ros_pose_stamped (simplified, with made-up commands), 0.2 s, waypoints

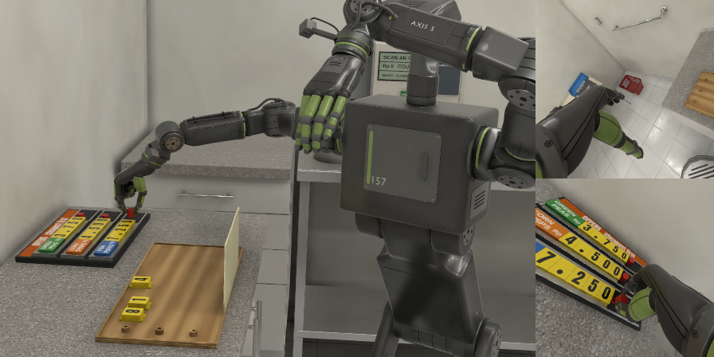R 123 -740 53, 1 1 -100, 47 -88 -1, 6, tips 15 31 124, 16 59 125, 7 45 63, -10 43 56, -22 42 51. L 426 -9 403, 0 0 -100, -100 0 0, 96, tips 15 12 123, 21 -106 124, 4 -106 125, -13 -107 122, -28 -104 102. Base. Camera 1494 594 671, -80 -53 -27, -56 83 3
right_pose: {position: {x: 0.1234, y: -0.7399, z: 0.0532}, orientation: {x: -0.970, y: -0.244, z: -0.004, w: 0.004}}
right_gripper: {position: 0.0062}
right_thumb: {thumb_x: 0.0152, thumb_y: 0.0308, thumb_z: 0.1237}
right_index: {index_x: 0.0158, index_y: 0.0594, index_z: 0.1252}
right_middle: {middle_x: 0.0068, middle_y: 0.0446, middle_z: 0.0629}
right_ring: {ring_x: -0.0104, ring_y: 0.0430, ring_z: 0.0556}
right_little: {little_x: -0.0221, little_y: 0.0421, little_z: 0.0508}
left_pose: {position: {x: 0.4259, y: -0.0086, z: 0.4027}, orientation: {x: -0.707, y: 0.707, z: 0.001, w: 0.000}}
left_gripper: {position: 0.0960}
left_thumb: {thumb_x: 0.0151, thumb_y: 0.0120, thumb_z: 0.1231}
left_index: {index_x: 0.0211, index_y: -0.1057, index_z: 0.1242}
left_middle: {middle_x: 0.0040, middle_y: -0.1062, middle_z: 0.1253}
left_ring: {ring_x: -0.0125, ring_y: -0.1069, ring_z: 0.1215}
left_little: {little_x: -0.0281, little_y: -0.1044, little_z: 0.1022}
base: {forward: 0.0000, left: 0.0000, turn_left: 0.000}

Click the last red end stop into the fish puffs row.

right_pose: {position: {x: 0.1242, y: -0.7412, z: 0.0494}, orientation: {x: -0.970, y: -0.244, z: -0.007, w: 0.002}}
right_gripper: {position: 0.0000}
right_thumb: {thumb_x: 0.0162, thumb_y: 0.0405, thumb_z: 0.1209}
right_index: {index_x: 0.0173, index_y: 0.0494, index_z: 0.1220}
right_middle: {middle_x: 0.0067, middle_y: 0.0448, middle_z: 0.0635}
right_ring: {ring_x: -0.0106, ring_y: 0.0433, ring_z: 0.0555}
right_little: {little_x: -0.0216, little_y: 0.0421, little_z: 0.0507}
left_pose: {position: {x: 0.4258, y: -0.0086, z: 0.4027}, orientation: {x: -0.707, y: 0.707, z: 0.001, w: 0.000}}
base: {forward: 0.0000, left: 0.0001, turn_left: 0.000}
